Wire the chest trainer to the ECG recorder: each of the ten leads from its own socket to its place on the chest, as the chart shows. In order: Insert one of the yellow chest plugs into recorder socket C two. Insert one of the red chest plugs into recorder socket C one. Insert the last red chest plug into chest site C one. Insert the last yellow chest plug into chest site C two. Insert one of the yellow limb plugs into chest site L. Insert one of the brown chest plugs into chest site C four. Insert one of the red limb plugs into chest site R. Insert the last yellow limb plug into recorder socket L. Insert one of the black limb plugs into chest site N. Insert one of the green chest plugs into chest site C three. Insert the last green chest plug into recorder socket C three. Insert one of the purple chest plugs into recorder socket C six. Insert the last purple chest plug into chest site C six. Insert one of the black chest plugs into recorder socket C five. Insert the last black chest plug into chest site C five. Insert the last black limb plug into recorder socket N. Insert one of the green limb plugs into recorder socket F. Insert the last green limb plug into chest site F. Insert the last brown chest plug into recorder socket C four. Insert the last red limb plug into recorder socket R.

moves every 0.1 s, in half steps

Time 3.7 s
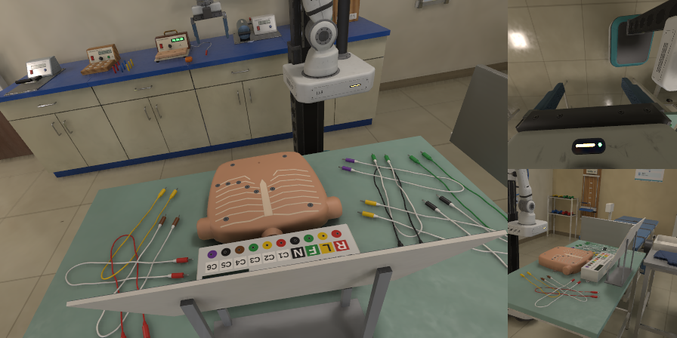C538 R450570557500600500599500516110e537480559

R500500500500500500460
R509508488502498496460
R521522469503492489460
R538540442508486481460
R550552421511480475460
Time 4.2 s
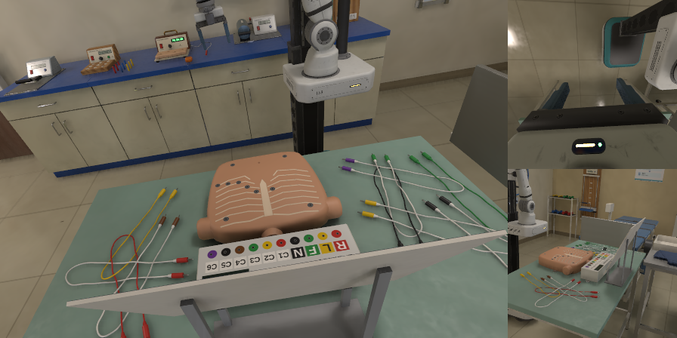C538 R455576549509599504597490522086e535480557

R559558408514474473460
R565558402516470472460
R566556400518468473460
R567554399522466475463
R566550400523466479500
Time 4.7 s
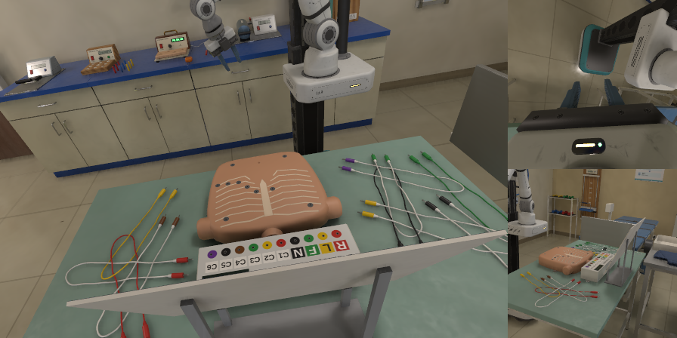C538 R472590525528592526582463543041e526484545

R566546400522464482500
R567540399522462487500
R567538399523462488500
R569534398522462494500
R568530396522462498500
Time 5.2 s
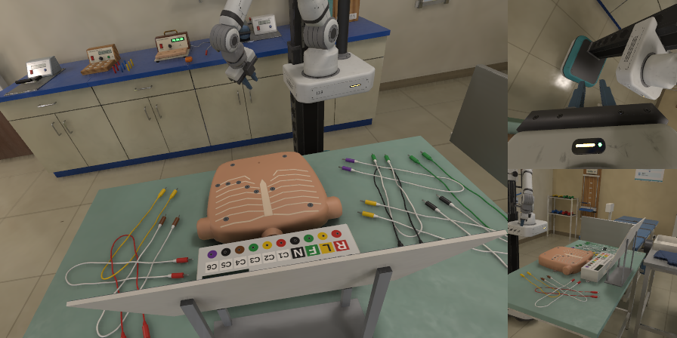C538 R489600499522581554561446557027e523491523

R570524395520462502500
R570522395518464506500
R570516395512464509500
R573510393509466511500
R574504390506468513500
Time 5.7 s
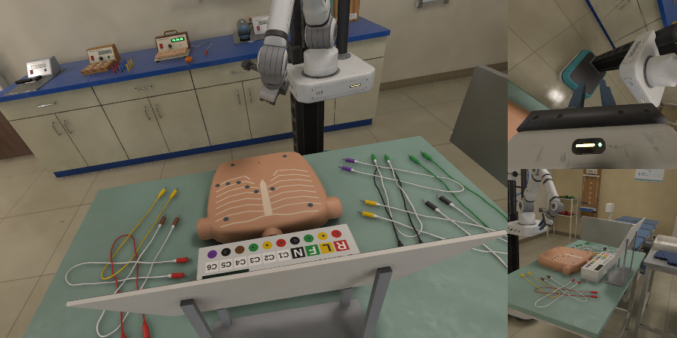C538 R507604472497574568545441567027e533500500

R574502390502470515500
R574502390499472517500
R574504390497474518500
R573506388494478518500
R575506387492480519500
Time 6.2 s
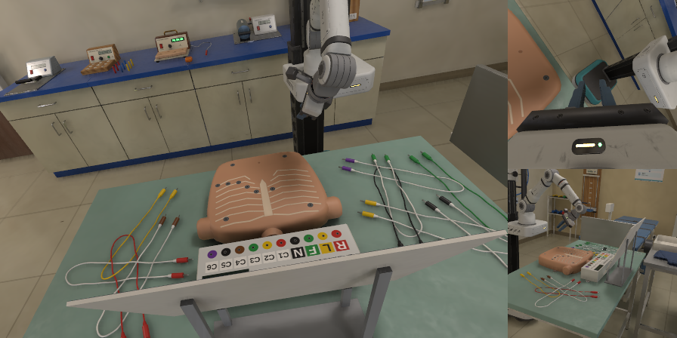C538 R526605443470572563537449577027e550510485

R575508387488482519500
R576510386487484517500
R575514387484488516500
R574518386481490519500
R572520387478492518500
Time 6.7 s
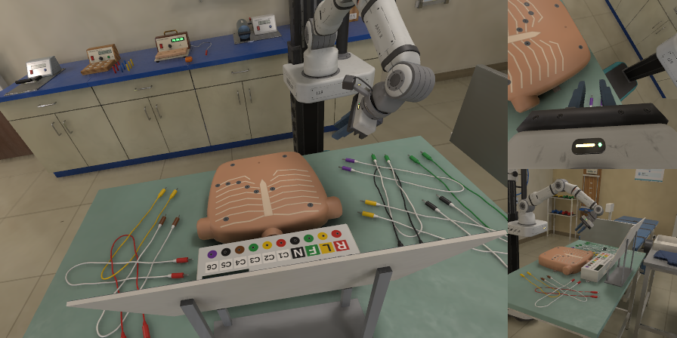C538 R546608414451572548534465587027e565527472

R571524389474494515500
R569530390471496513500
R566534393468498512500
R557542405466500509500
R543552425468500505500
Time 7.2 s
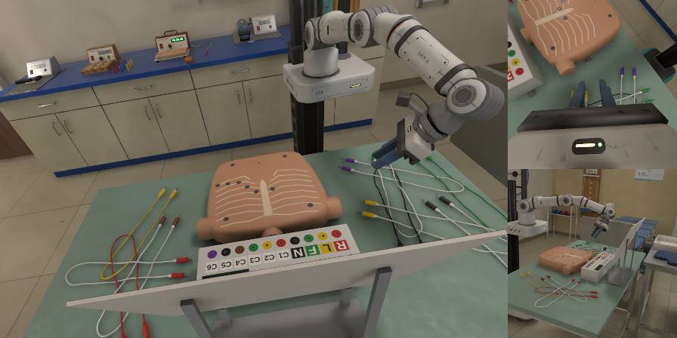C538 R564617389442577528535492593027e578555463

R520564455476500503500
R496580481
R481580500
R479570508
R484542508
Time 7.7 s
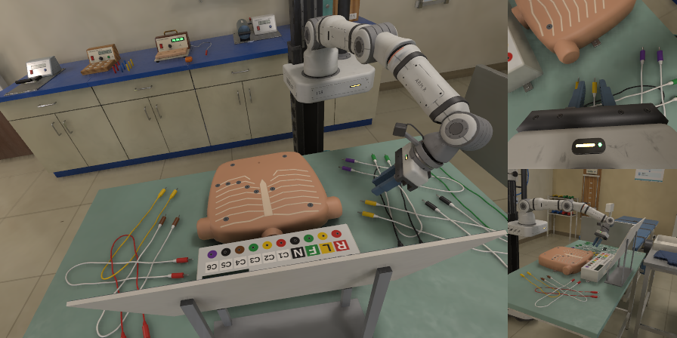C538 R562635386442578522535499594027e579566461

R491520505
hold
hold
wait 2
R500516500499502498500
R501532502
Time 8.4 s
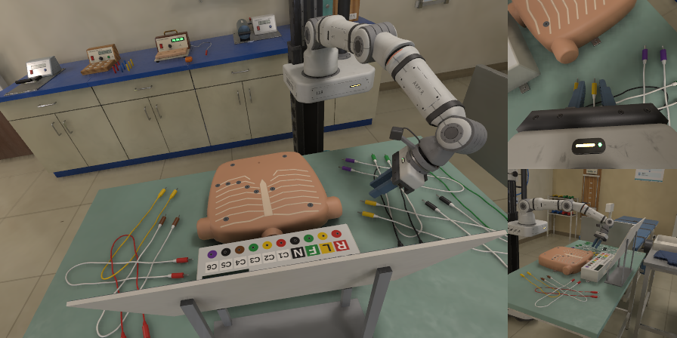C538 R562637386442579522535500594027e578566461

R501544502500502500500
R501540502500502500500
R501530502
R500516500
R500506500
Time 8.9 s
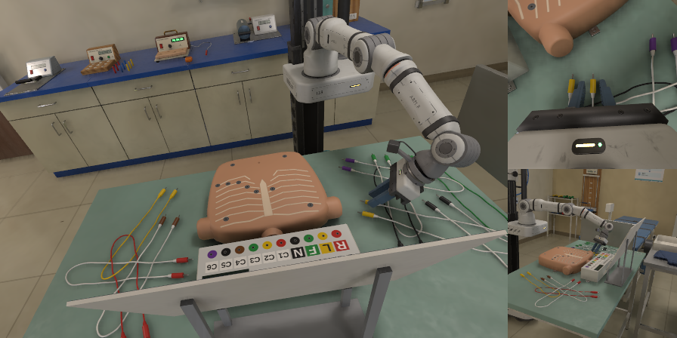C538 R562645386443579523537500593027e578573460

hold
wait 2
R500502500
R500506500
R500508500
R500506500
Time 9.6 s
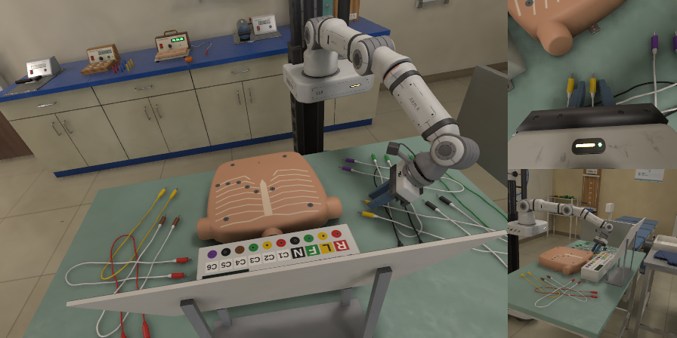C538 R562647386443579523537500593027e578574460

R500504500
R500506500
R498506501
R499506503
R499504503
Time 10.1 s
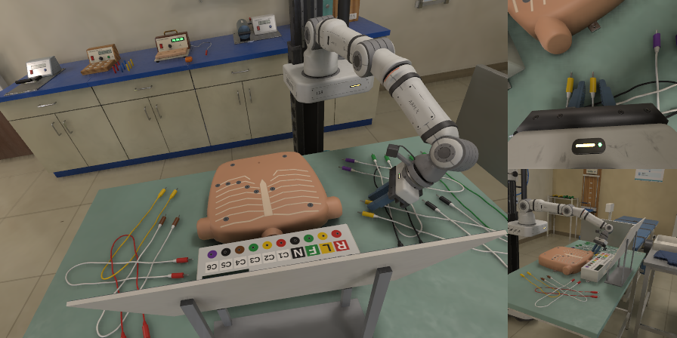C538 R562648386443579523537500593026e578575460

R500500500
hold
hold
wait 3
R500500500500500500474
hold
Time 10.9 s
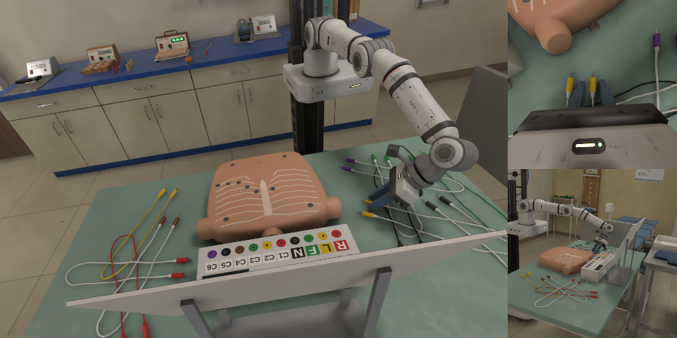C538 R562648386443579523537500593027e578576460

hold
hold
R498500501
hold
hold
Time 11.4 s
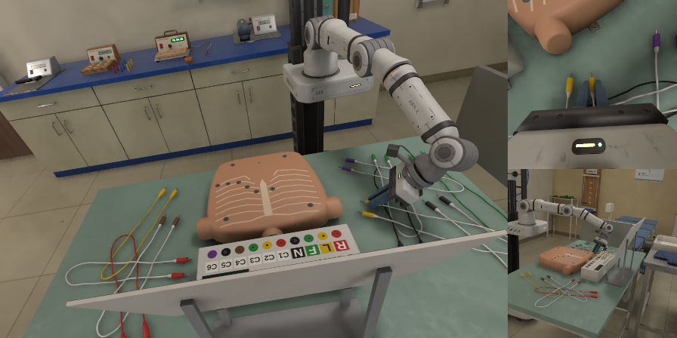C538 R562648386443579523537500593011e578575460

hold
hold
hold
hold
hold
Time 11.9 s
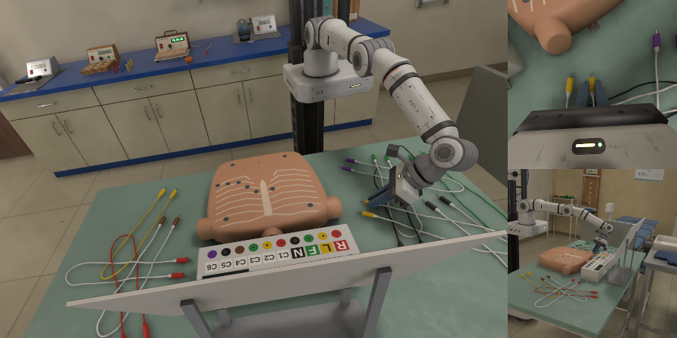C538 R562648386443579523537500593011e578575460

hold
hold
R500496500
R500476500
R500450500
R500414500
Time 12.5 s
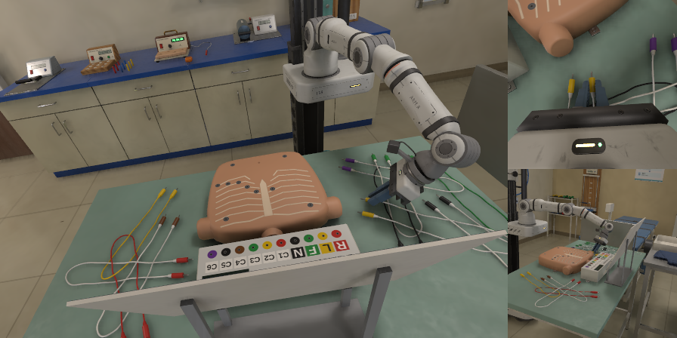C538 R562644386443579523537500593011e578571460

R497392499498502497500
R482382490491504485500
R464386479482508471500
R449398470475514459500
R441414463469518453500
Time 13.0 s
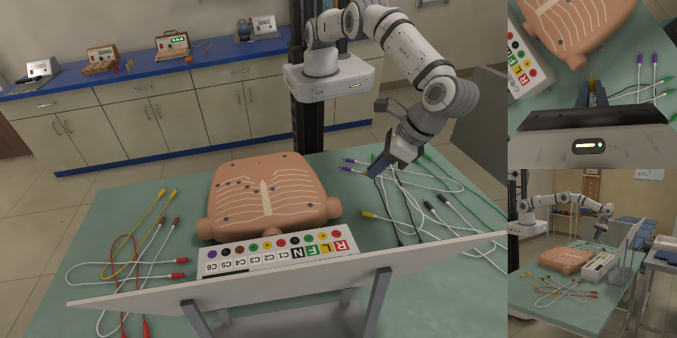C538 R556616382459590516542503591011e569547464

R430432458464520452500
R425442457460524454500
R419452455459526455500
R416462453457528456500
R410474451456532459500
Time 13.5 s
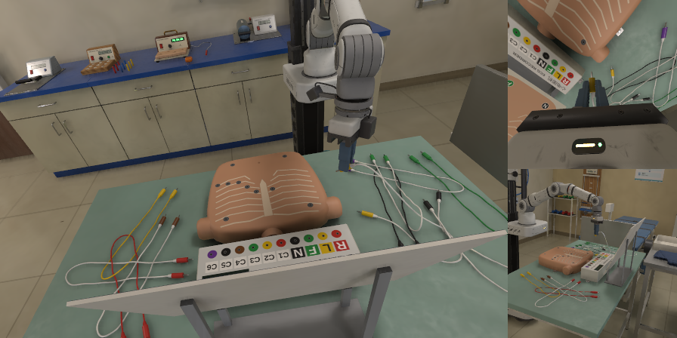C538 R537602371499599488563510577011e548532470

R406482449458534462500
R404488448458538465500
R404494448459540466500
R403492451458542469500
R403492451459542471500
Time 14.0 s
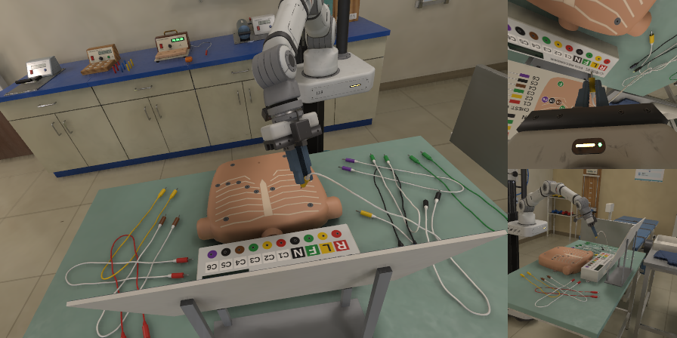C538 R513599358517585451587510547011e531532474

R404492453458546474500
R409496454459546475500
R426518463467540480500
R446548472477530486500
R471582483489516493500
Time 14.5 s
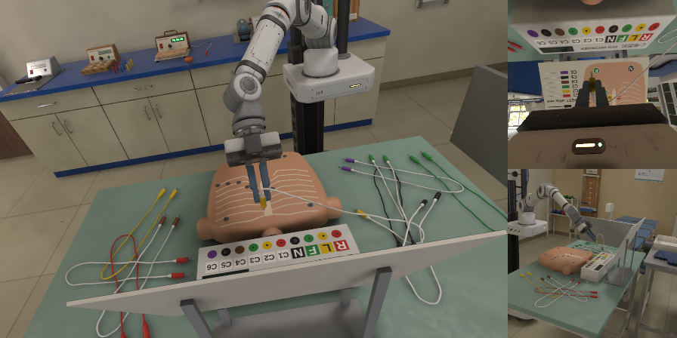C538 R492601348509563423599500512011e522537475

R491602493
R502594499
R501570502
R501536502
hold
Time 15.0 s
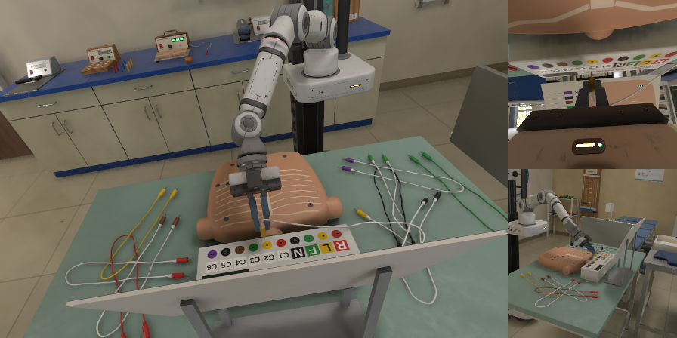C538 R491621347508562422599499510011e520547471

hold
hold
hold
hold
hold
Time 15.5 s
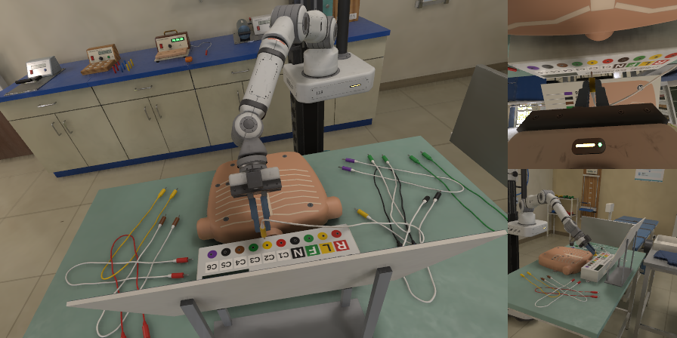C538 R491621347508562422599499510011e520548471

hold
hold
hold
hold
hold
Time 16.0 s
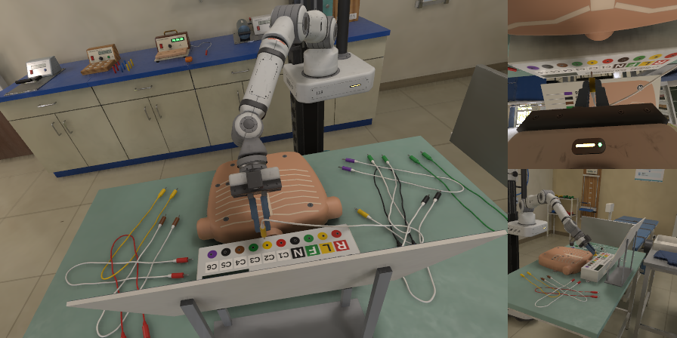C538 R491621347508562422599499510011e520547471

hold
hold
R502502499
R503506498
R503510498
R503512498
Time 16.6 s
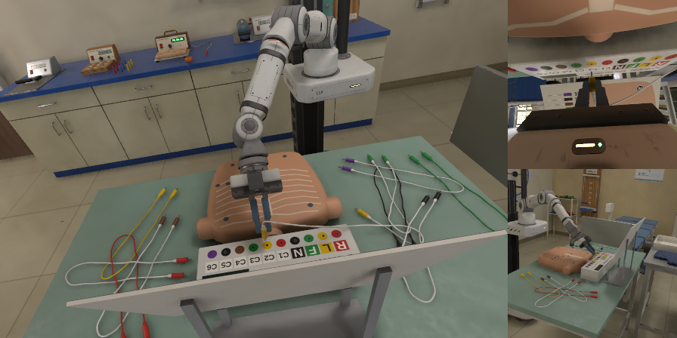C538 R492622347508562422599499510011e520548471

R504512500
R503510501
R500508500
R500510500
R500510500
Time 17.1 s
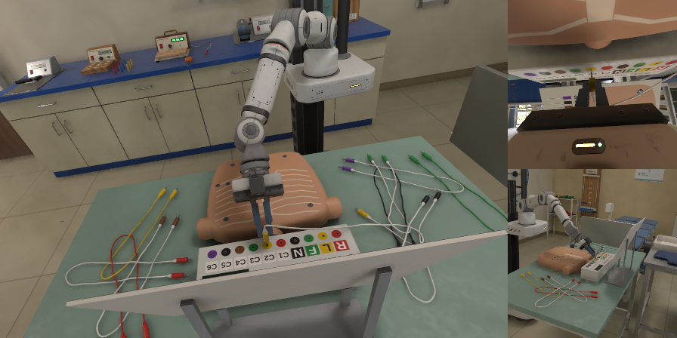C538 R492625346508562422599499510011e520550470

R500510500
R500508500
R500510500
R501512502
R501514502500500500500
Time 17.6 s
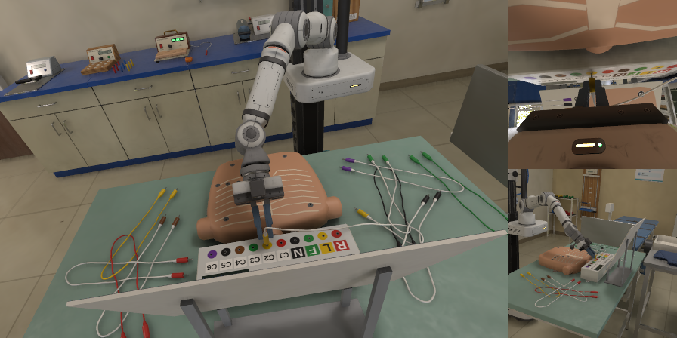C538 R492627346508561421600500510011e520551470

R503516501
R503520501
R503518501
R503520501
R503524501
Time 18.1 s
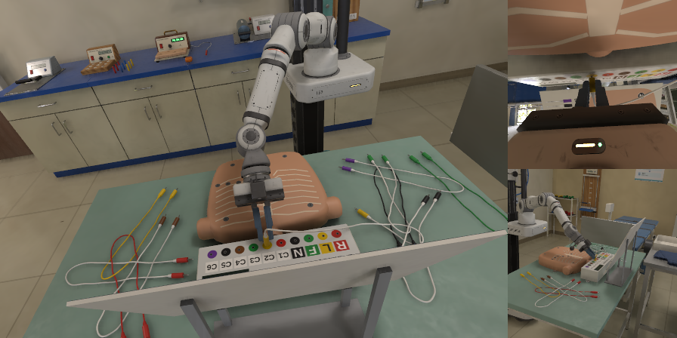C538 R492628346508560421600500510011e520552470

R503528501
R503530501
R503526501
R503528501
hold
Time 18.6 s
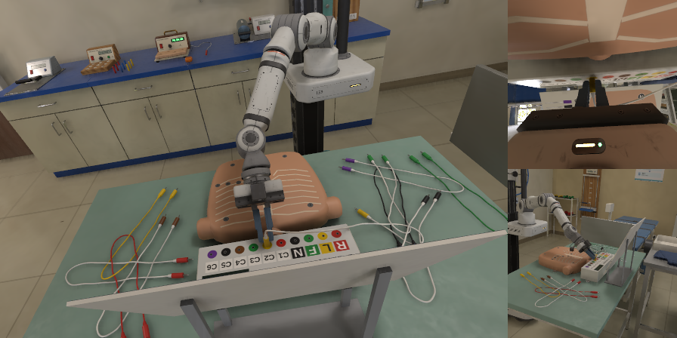C538 R492629346508560420600500510011e520553469

R503526501
R503522501
R503516501
R503512501
R503506501
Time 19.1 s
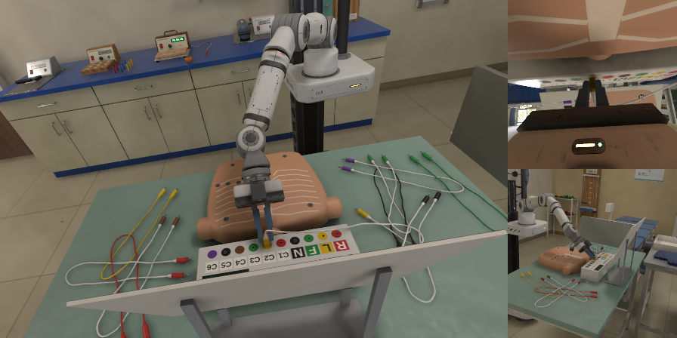C538 R492629346508560421600500510011e520553470

R503502501
R503500501
hold
hold
R503500501500500500511
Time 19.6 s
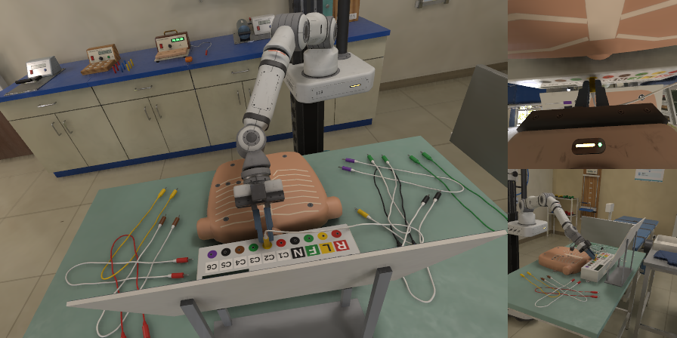C538 R492629346508561421600500510011e520553470

hold
hold
R498498501
R499494505
R498488513
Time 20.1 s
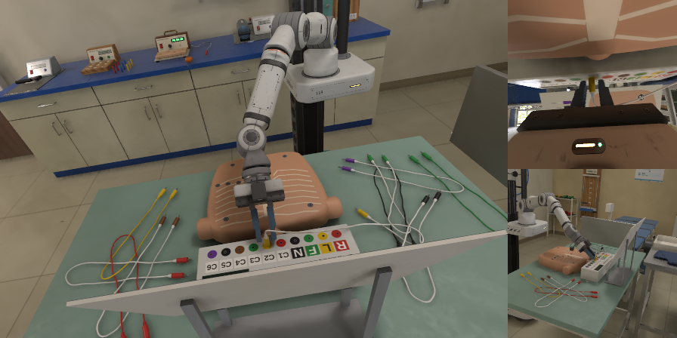C538 R492629347508561421600500510022e520552470

R498478527
R495466545
R494452560
R494444571502500499500
R494434571
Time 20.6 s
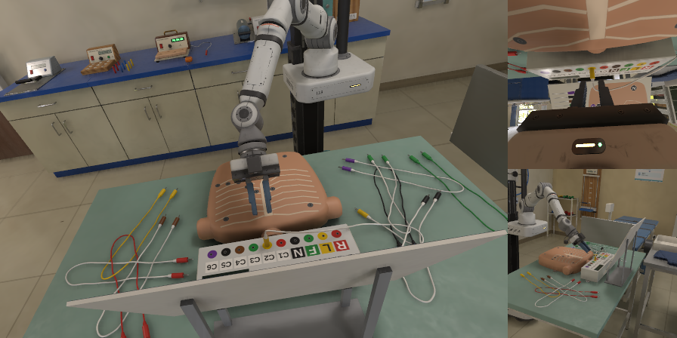C538 R491618360508561421600500509022e520535477

R493424562
R496418544
R498422524
R500434507
R500454500
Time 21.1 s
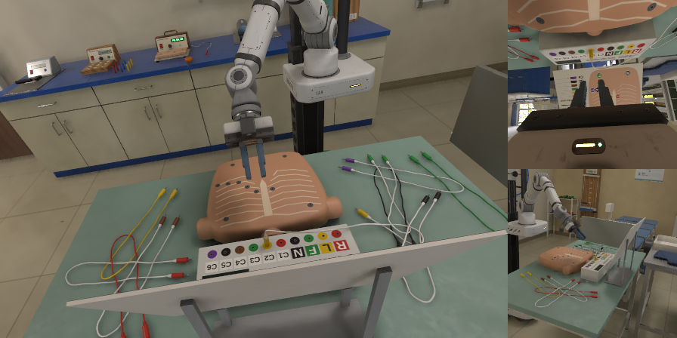C538 R490599368508562422600499509022e522519486

R499474498
hold
R500498500
hold
hold
R521506508502498499500
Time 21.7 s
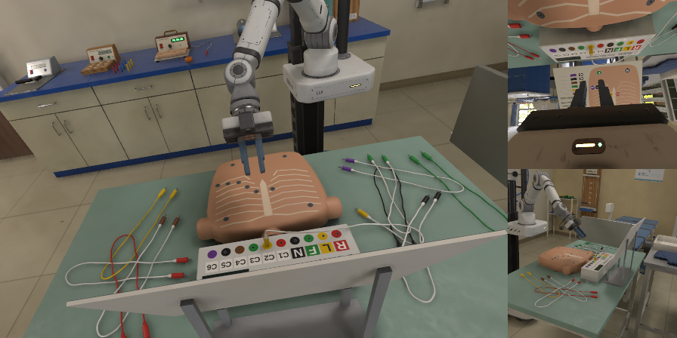C538 R490597368508562422600499510022e522517487

R547512516503494498500
R579518527504490495500
R599522536506488494500
R617526544507486496500
R624524547507484496500
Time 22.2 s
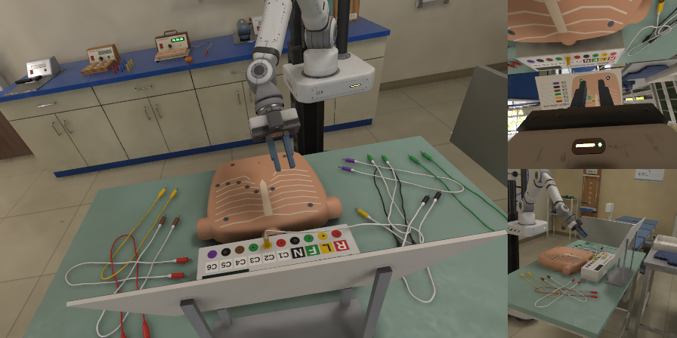C538 R510602375516564425598496518022e530511490

R627520547507482496500
R627516547505482497500
R628512546503482498500
R630508545503482498500
R628502546502480499500
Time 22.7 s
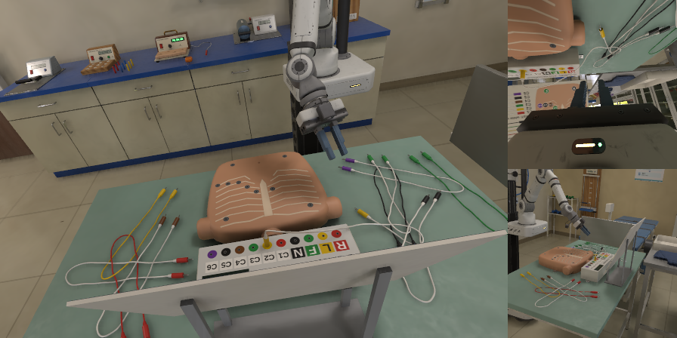C538 R542606387528567431595493532022e542503494

R628494546500480500500
R628488546497480499500
R628486546496478500500
R627482547494478501500
R624476547494478501500
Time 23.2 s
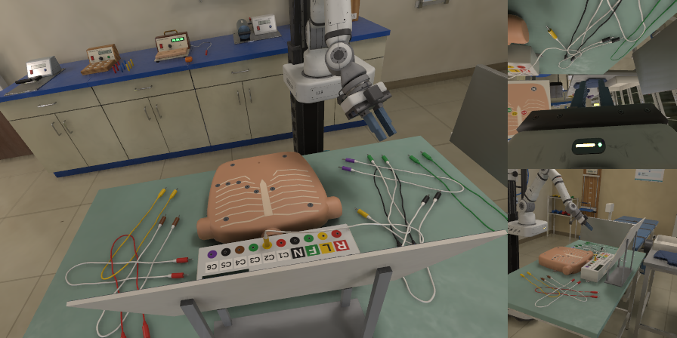C538 R575603399540565435587495548022e555496500

R620474544494478501500
R610474539492480502500
R587478532491484501500
R563482523493488500500
R533490513497492499500
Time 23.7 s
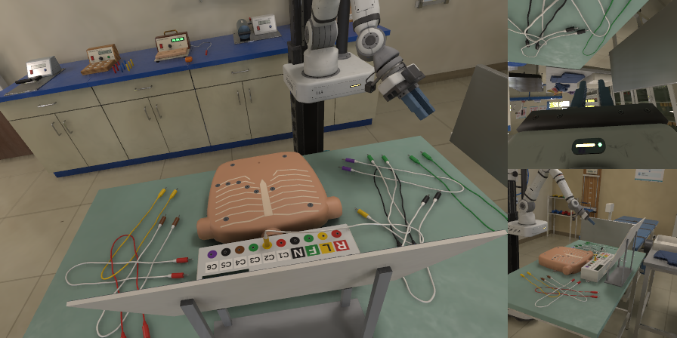C538 R600597409548561438579500561022e564492507

hold
hold
hold
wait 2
B500500495
B500500487
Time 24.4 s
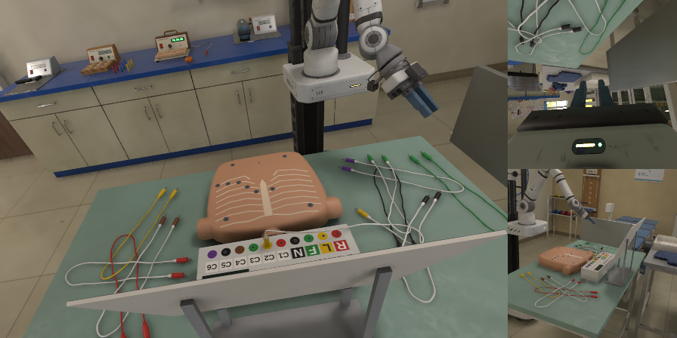C538 R601597409549561438578500562022e565492507

B500500475
R498500501 B500500462
R497500499 B500499449
R497500499 B500499436
B500498424
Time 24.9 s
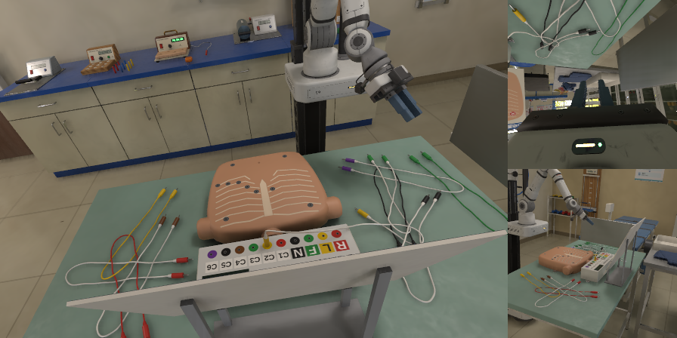C538 R590597406545561435583500556022e559492507

R496500501 B500497414
R497500500500502500500 B500496404
B501495396
R497500500 B502493391
B500493385
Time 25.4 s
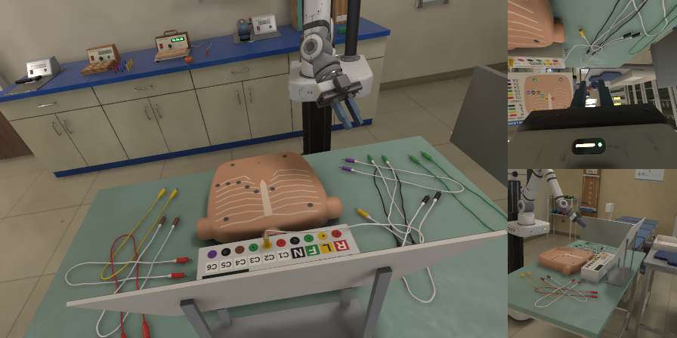C538 R547597403526561425594500533022e545492507

B499491380
R499498502 B499488382
B501484382
B501484381
B503481383
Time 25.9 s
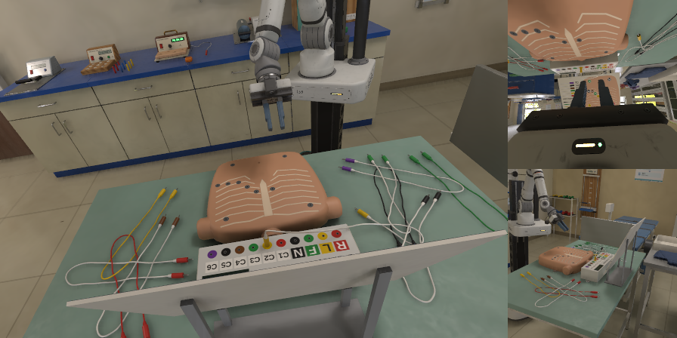C538 R499597414502561421600500503022e529492514

B505479390
B504479400
B503478407
R504496501 B505474423
B503474439
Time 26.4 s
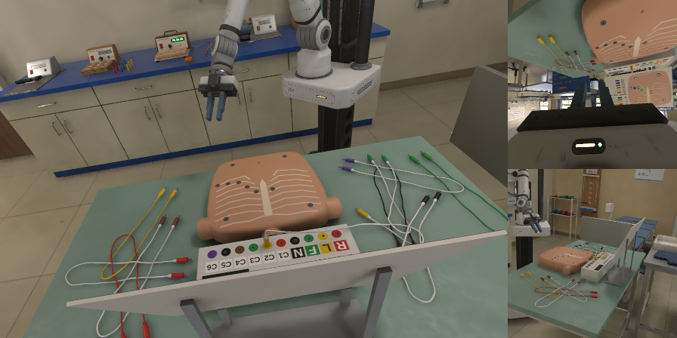C538 R455597436479561424596500474022e513492523

R506500497 B500474445
B500471455
R496502500 B500470464
B499470471
B500469482
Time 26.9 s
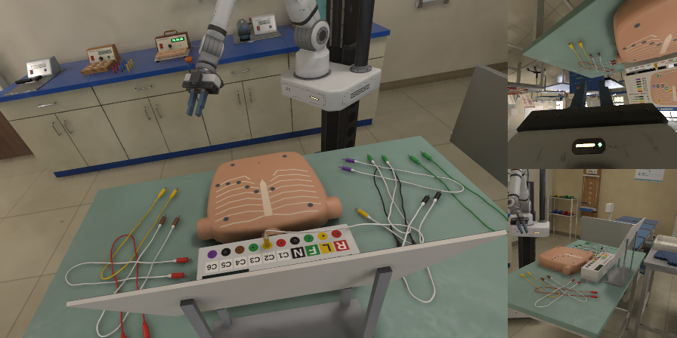C538 R440597448470561427592500462022e507492528

R500500498500498500500 B502468492
B508468497
B516468505
B522469514
R500502498 B528469517
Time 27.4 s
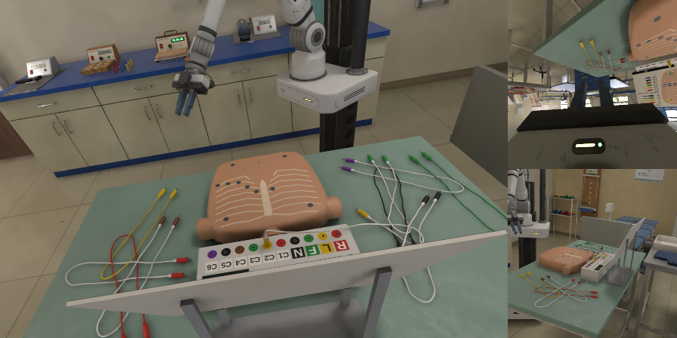C538 R429597449467561428591500458022e500492526

R502500500 B534470518
B539470518
B544471518
B547471518
B550472518
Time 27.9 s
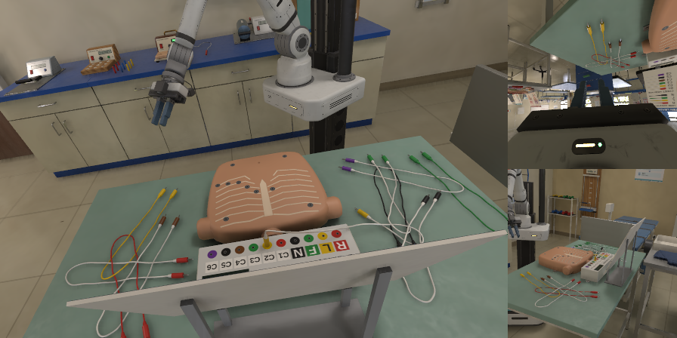C538 R412597437467561428591500458022e483492514

B551473518
B552473518
B551474518
B550475518
B547475518
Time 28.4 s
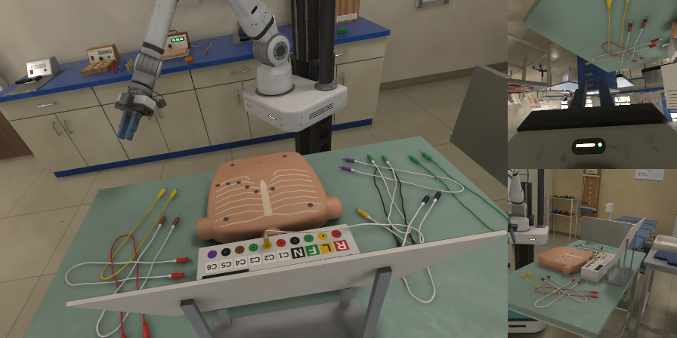C538 R390597422467561428591500458022e461492498

B544476518
B539476518
B533477519
B527477519
B521477519
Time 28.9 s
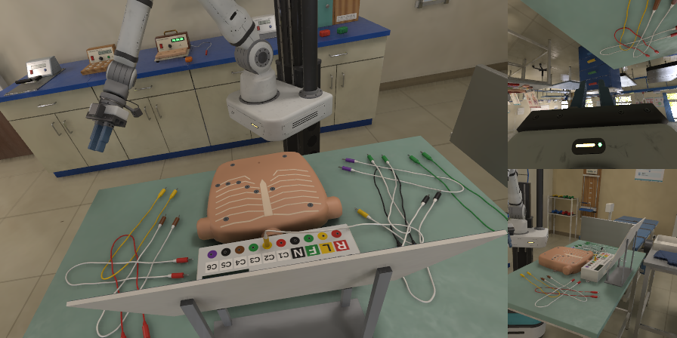C538 R375597412467561428591500458022e446492487

B514477519
hold
B501477525
R504498500 B499478532
B498479544
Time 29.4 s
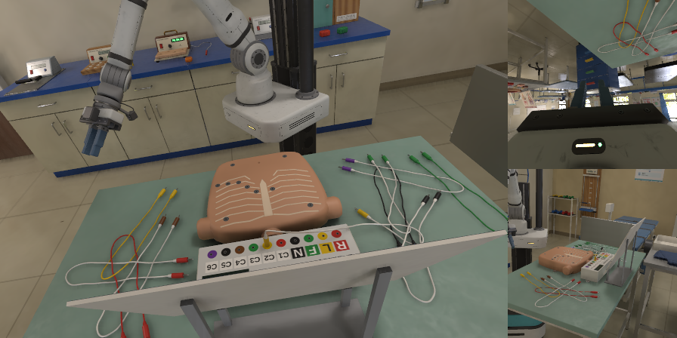C538 R375597405469561427592500461022e444492484

R500500498 B498479562
R504498498 B499480576
B499481588
R502502498 B499482601
B499483608
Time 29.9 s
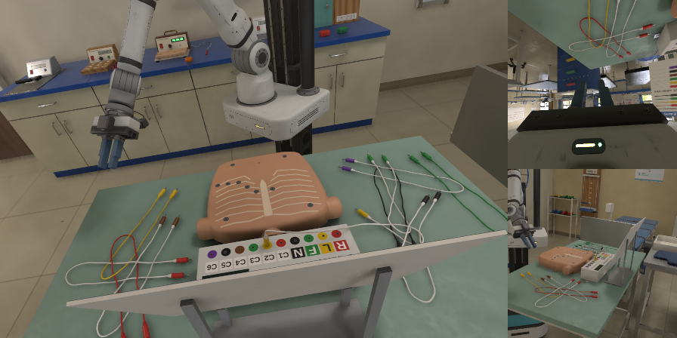C538 R398597386483561423598500478022e451492476

R504498501 B500486606
B501488600
B502489594
B502490583
R498500499 B503492566
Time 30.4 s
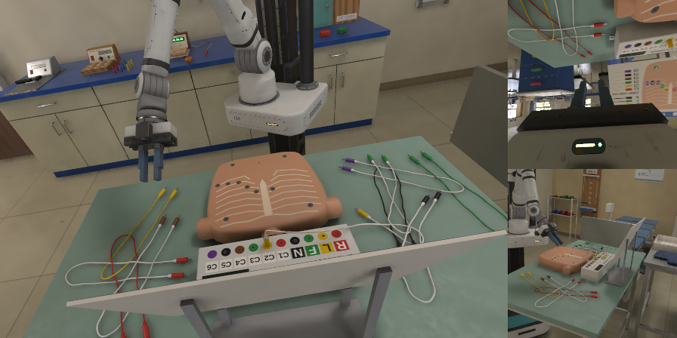C538 R432597370501561421600500501022e463492469

B503492547
R496498500
R497500501
hold
R497500501
